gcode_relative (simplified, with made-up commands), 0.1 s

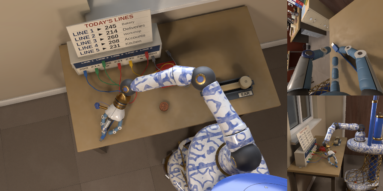R 318 519 34, -55 58 -61, 43 -43 -80, 27, tips 0 -22 146, 19 10 146, -18 11 146. Base. Camera 76 387 1510, 24 -5 -97, -23 -97 -1

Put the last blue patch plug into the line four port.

G91 G1 X-1.7 Y1.3 Z-1.0
